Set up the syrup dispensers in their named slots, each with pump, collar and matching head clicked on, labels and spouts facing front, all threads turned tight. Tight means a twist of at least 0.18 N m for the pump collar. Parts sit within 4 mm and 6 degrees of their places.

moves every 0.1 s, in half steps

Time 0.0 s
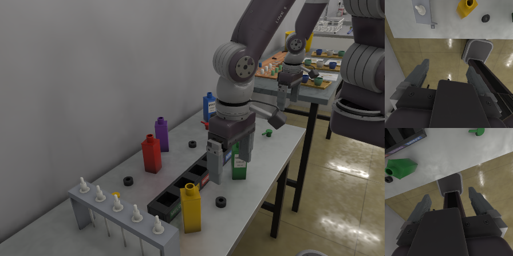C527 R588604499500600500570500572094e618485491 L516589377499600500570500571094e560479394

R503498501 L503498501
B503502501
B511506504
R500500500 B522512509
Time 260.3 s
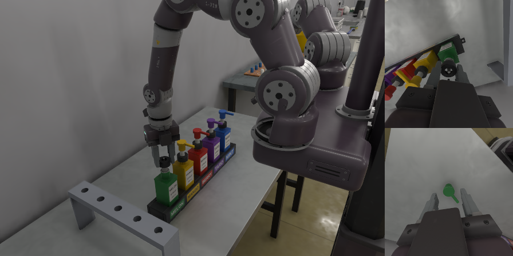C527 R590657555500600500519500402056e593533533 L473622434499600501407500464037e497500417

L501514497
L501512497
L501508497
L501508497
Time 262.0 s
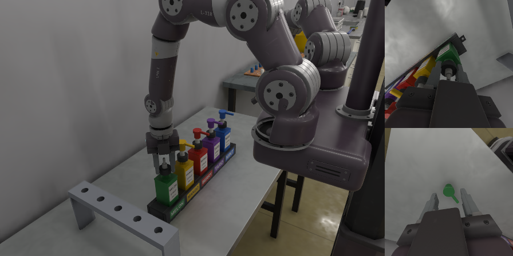C527 R591657555500600500519500402056e593533533 L473629434499600501400499493037e494506419

L498502497500610500500
L498502497501610502500
L501502497501610502500
L501502497500610500500
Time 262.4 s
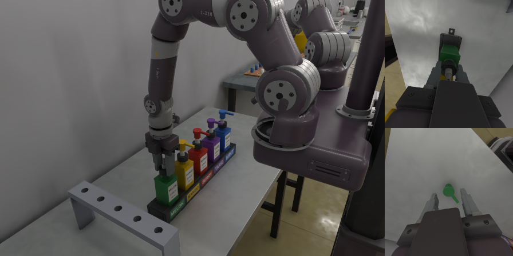C527 R590657555500600500519500402056e593533533 L473629434499600501426499567037e494506419

L499502498500610500500
L499502498501610502500
L501502497501610502500
L502502499501610502500
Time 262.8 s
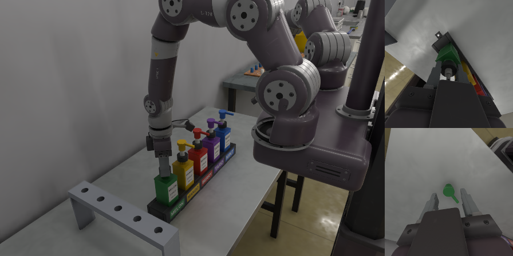C527 R590657555500600500519500402056e593533533 L473629434499600501496499600037e494506419

L500502500501610502500
L500502500501610502500
L502502499501610502500
L502502499501610502500
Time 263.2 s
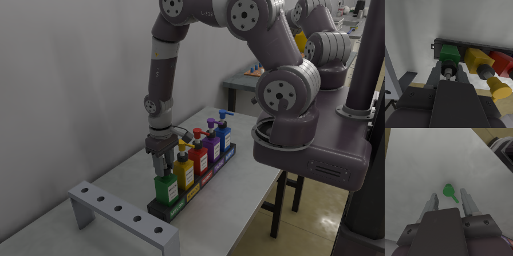C527 R590657555500600500519500402056e593533533 L473629434499600501569500573037e495507419

L502502499500610500500
L502502499498610501500
L501502497501610502500
L501502497501610502500
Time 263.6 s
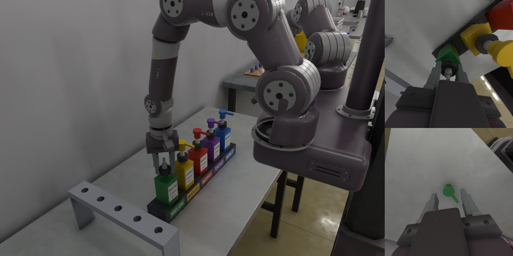C527 R590657555500600500519500402056e593533533 L473629434499600501600501502037e495507419

L501502497501610502500
L501502497499610503500
L501502497499610503500
L501502497501610502500
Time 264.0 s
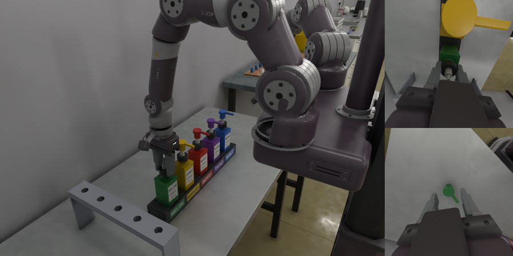C527 R590657555500600500519500402056e593533533 L473630434500600501578501437037e495507419

L501502497501610502500
L501502497501610502500
L501502497501602502500
L501502497501566502500
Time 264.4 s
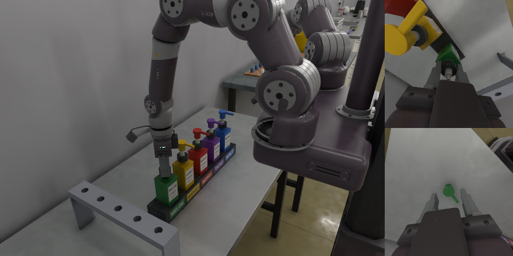C527 R590657555500600500519500402056e593533533 L473630434500600501502501400037e495507419

L501502497501526502500
hold
hold
L501502497501500502513
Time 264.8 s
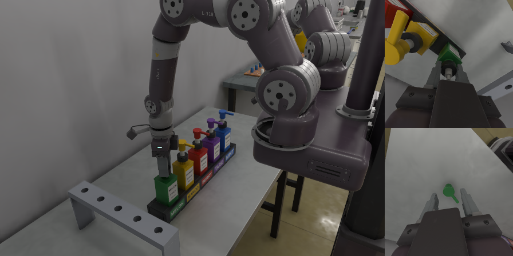C527 R590657555500600500519500402056e593533533 L473630434499600501490500400037e495507419

hold
hold
hold
L502498499502476499500
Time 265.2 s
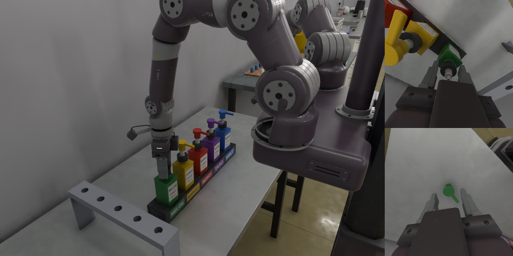C527 R590657555500600500519500402056e593533533 L473630434499600501492501400050e495507419

L502498499502432499500
L499498498500400500500
L501500497500390500500
L501500497500388500500
